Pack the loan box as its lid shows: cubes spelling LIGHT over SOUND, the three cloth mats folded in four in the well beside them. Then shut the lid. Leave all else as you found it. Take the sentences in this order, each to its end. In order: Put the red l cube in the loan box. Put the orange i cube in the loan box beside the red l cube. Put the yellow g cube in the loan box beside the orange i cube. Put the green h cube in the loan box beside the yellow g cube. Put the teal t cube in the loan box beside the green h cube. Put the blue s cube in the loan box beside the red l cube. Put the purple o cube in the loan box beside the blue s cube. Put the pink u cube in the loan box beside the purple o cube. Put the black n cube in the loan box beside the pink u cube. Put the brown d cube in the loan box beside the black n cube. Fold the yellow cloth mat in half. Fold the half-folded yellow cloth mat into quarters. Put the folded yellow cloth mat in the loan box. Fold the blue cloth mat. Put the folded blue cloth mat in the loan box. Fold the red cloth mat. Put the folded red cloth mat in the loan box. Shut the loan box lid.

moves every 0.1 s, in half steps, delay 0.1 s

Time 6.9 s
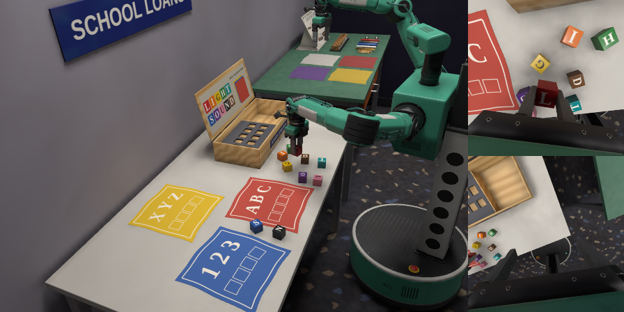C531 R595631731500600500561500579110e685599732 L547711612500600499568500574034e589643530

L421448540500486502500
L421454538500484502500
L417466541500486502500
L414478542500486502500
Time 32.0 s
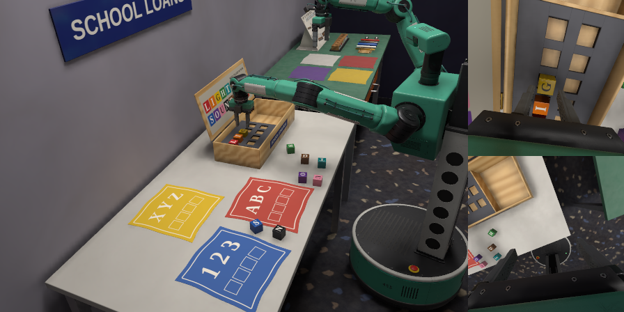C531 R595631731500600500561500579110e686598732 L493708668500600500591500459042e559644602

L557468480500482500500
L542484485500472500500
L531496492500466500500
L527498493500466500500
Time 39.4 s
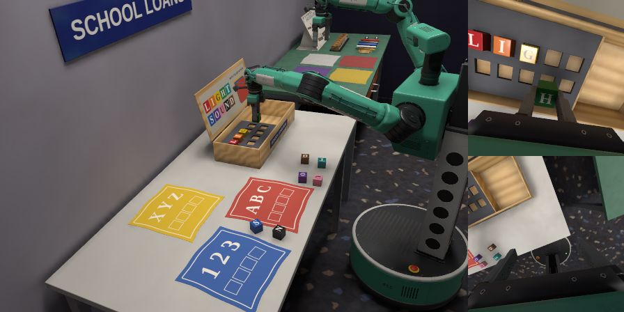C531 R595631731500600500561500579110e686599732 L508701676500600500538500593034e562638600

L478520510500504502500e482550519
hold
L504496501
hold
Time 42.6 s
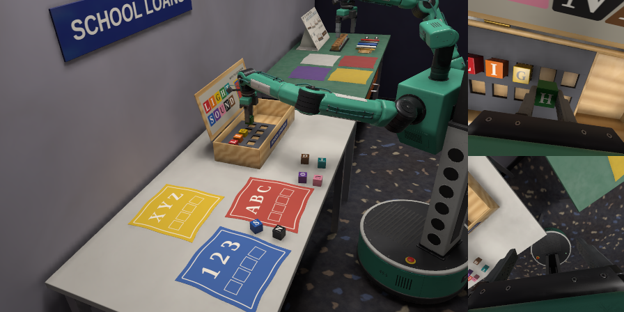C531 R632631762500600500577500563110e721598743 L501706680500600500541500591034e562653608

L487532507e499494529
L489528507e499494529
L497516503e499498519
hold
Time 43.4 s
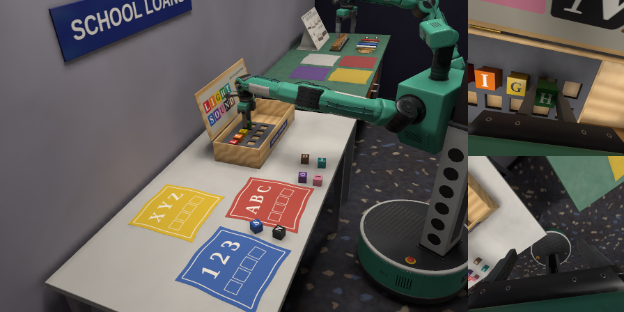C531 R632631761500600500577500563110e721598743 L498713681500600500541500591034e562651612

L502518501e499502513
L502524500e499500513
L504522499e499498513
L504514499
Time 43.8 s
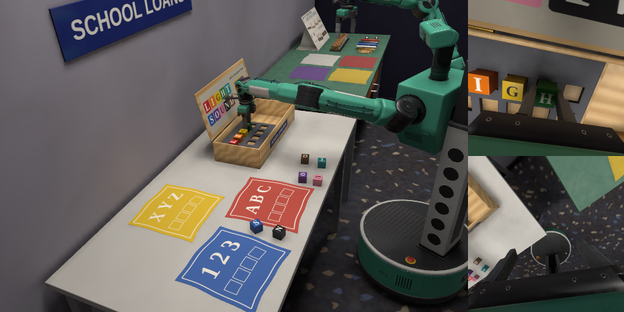C531 R632631762500600500577500563110e721598743 L498717681500600500541500591034e562651613

hold
hold
hold
L502500500500500500510
L502500500500500500508
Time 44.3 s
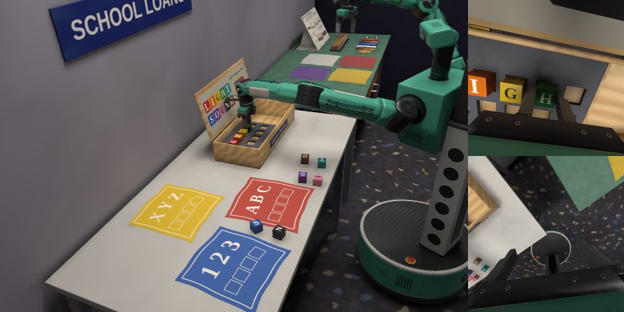C531 R632631762500600500577500563110e721598743 L498719681500600500541500591034e562651614

hold
L504496499
hold
hold
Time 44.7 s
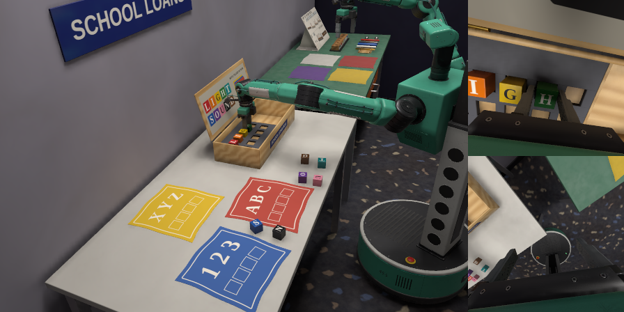C531 R632631762500600500577500563110e721598743 L498719681500600500541500591042e562651614

hold
L502454500
L502418500
L504432501
hold
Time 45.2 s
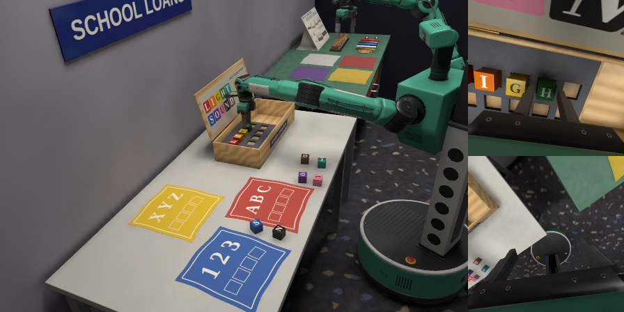C531 R632631762500600500577500563110e721598743 L498711681500600500541500591042e563648614

hold
L502500500
L509494494500500500512
L533478475
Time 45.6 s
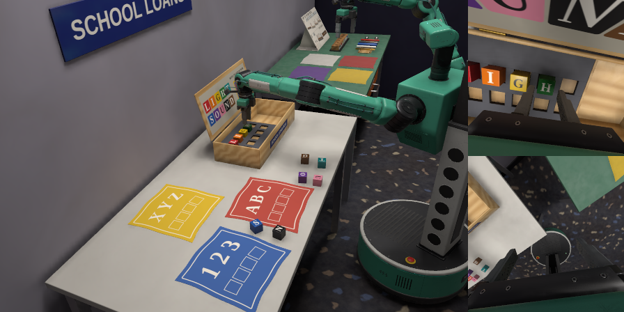C531 R632631762500600500577500563110e721598743 L498708681500600500541500591042e564647614

L558466453500498500500
L575470438500496500500
L580484433500494500500
L581494435500492500500
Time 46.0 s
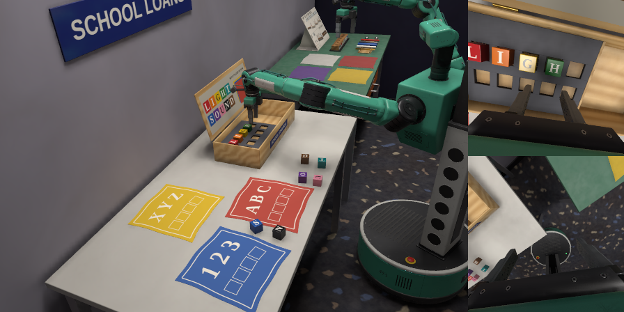C531 R632631761500600500577500563110e721598743 L508703673499600500540500592054e566645599

L581498435500492498500
L583500434500492498500e517550411
L584500432500492498500e518566413
L582498432500492498500e519574421
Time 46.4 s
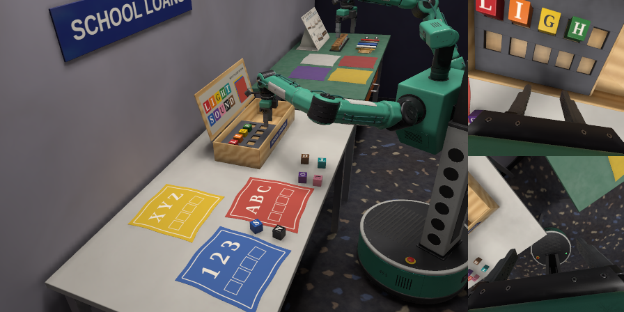C531 R632631762500600500577500563110e721599743 L525703660499600500534500594054e571652578

L582498432498492499500e520584431
L581498435498492499500
L577498438500494498500
L560498452500496500500
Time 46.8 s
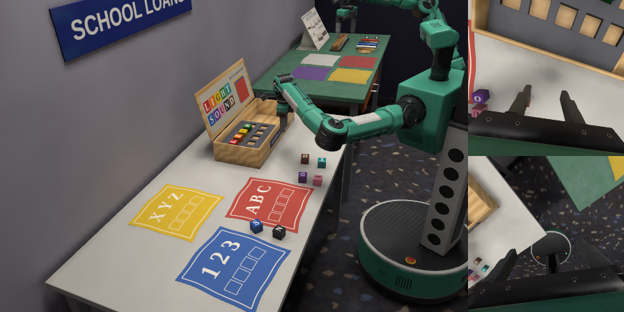C531 R632631761500600500577500563110e721599743 L542703646499600500529500596054e576671562

L539500468498496500500
L528500479498496499500
L526498481e508522490
L528498479500498498500e511514487
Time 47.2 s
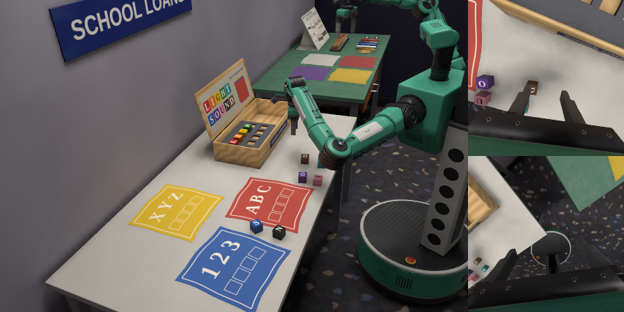C531 R632631762500600500577500563110e721599743 L551703638499600500526500597054e578686557

L528498479e514506480
L528498479500498500500e516500480
L531498476e519498477
L533496473500496500500e522498474
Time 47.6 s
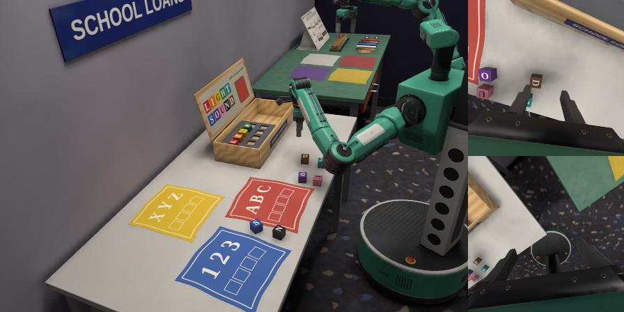C531 R632631761500600500577500563110e721599743 L557703634500600500525500597054e582688554

L534498473e523496476
L534498473498496500500e521498478
L540500469498496500500e528502470
L553506458500494500500e545512456
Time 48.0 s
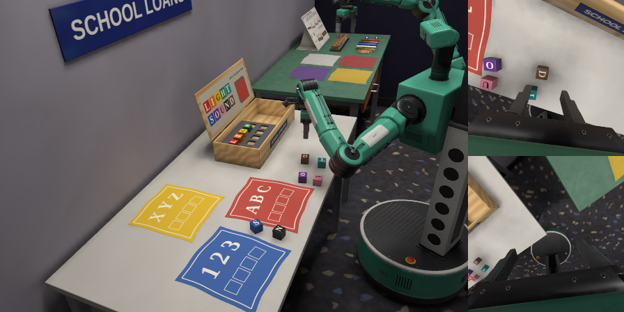C531 R632631761500600500577500563110e721599743 L563703628500600500522500597054e587688548

L558522453e556520451
L550542459e552536462
L538558470e547552472
L532566478e544560479
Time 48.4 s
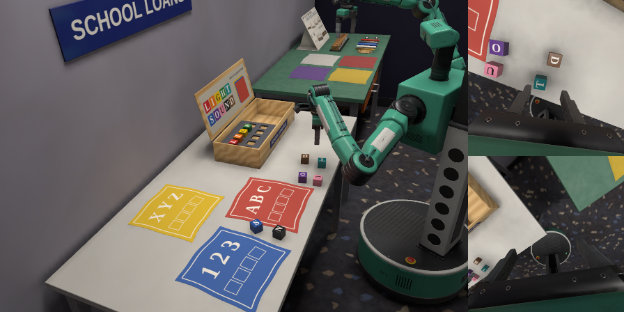C531 R632631761500600500577500563110e721599743 L574708620499600500520500598054e597693539

L523554484e535550485
L515528492e518528491
hold
L502498500
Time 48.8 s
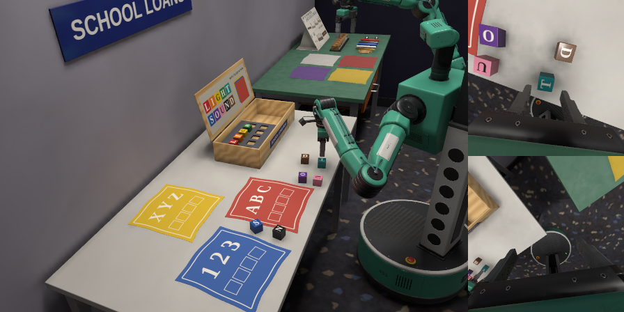C531 R632631761500600500577500563110e721599743 L578719616500600500520500598054e605703536

hold
L502510500
L502536500
L502556500
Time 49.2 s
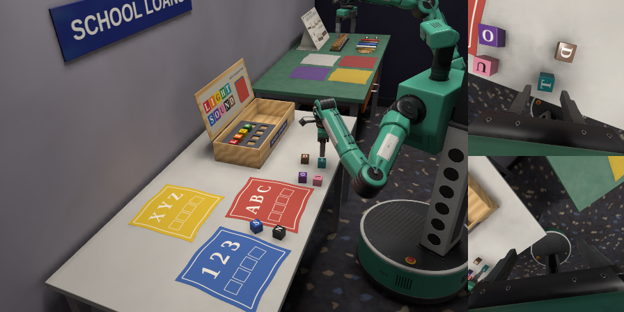C531 R632631762500600500577500563110e720599743 L578720616500600500520500598054e605703536

L502564500e525524492
L502552500e520530497
L504526499e511520501
hold
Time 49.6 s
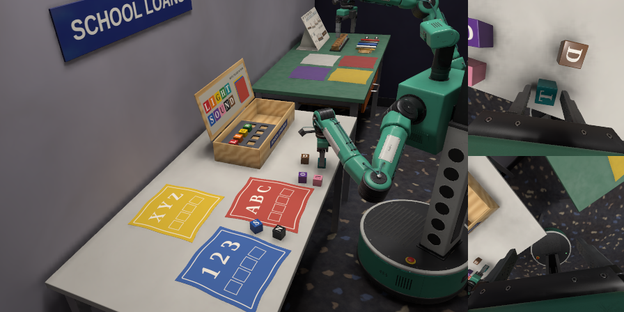C531 R632631761500600500577500563110e721599743 L578733616500600499520501598054e610707534

hold
hold
L502498500500498500492
hold
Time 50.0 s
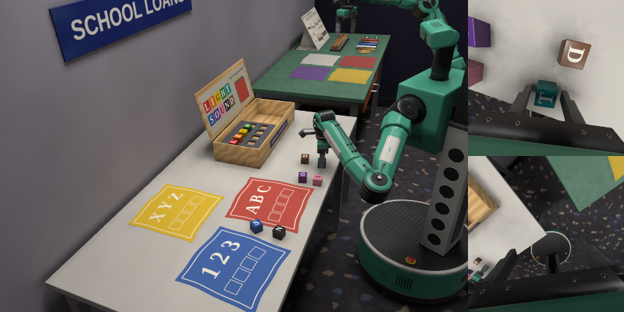C531 R632631762500600500577500563110e721599743 L578733616500600500520501598054e610708534

L502498500500500500492
hold
L502498500500500500492
hold
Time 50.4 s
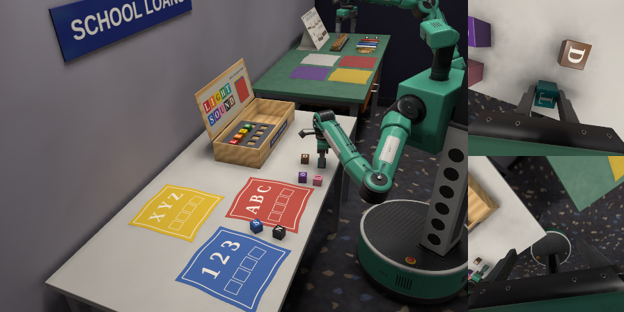C531 R632631762500600500577500563110e721599743 L578733616500600499519501598034e610708534

L502498500500500500492
hold
L502498500500500500492
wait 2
L500456502
